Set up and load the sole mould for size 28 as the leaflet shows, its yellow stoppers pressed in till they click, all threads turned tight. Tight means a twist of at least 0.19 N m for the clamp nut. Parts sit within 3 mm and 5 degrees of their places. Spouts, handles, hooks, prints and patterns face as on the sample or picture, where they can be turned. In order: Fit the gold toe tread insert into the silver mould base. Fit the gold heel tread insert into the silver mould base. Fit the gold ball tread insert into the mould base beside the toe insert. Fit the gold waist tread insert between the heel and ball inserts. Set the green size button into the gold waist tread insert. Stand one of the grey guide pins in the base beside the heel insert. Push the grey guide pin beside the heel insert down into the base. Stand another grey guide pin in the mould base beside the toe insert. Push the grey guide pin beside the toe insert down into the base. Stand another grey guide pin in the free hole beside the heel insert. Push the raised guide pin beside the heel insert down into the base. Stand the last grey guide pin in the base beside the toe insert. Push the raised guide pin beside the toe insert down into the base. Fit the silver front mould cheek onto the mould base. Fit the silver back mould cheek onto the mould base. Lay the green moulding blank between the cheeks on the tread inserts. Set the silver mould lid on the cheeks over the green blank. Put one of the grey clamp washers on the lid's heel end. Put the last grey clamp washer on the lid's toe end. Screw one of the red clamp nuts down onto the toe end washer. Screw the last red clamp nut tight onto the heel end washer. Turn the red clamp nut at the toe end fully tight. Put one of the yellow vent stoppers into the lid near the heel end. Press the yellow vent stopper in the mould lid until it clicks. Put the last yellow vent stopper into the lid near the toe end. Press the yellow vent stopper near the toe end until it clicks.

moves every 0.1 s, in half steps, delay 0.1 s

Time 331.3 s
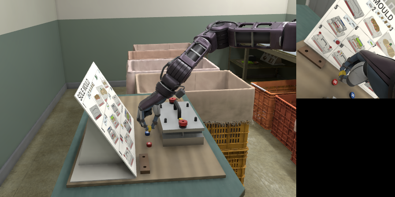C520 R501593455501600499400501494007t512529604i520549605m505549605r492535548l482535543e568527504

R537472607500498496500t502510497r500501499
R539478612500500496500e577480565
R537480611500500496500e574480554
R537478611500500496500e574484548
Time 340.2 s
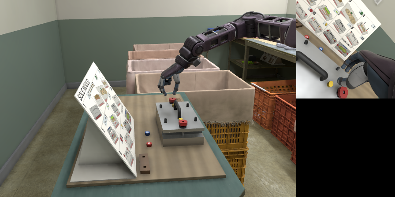C520 R520584503501600500400501493023t513522604i520557605m505557605r492534556l482533550e605523526

R533452491t500469499i500530500m500531500
R543438488
R545434488
R543438488i500503499
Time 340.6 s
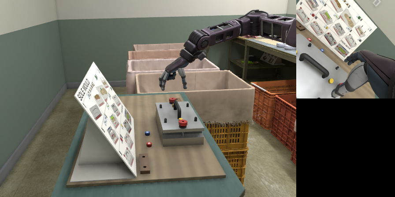C520 R527575502500600500400500493081t513491604i520588605m505588605r492534556l482533550e613521528

R531454491i500501500
R521470492
R510486495
hold
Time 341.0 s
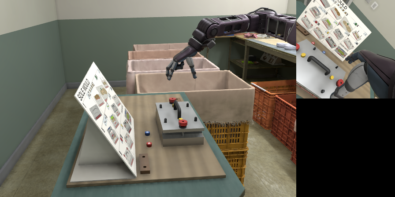C520 R532567500501600500400501493081t513489603i520590604m505590605r492534556l482533550e617520528

hold
hold
hold
hold
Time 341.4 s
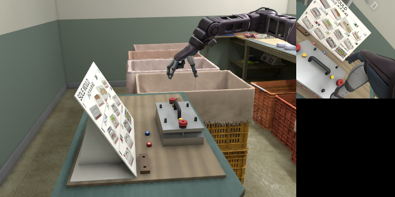C520 R533567500501600500400501493081t513489603i520589604m505590605r492534556l482533550e617520528

R500500498
hold
hold
hold
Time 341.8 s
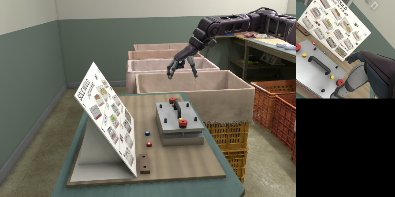C520 R533567500501600500400501493081t513489603i520589604m505590605r492534556l482533550e617520528

hold
hold
hold
hold
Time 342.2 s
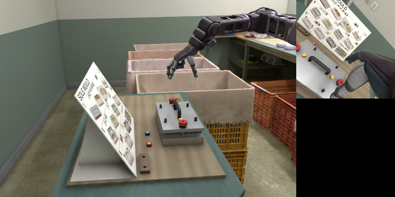C520 R533567500501600500400501493081t513489603i520589604m505590605r492534556l482533550e617520528

done
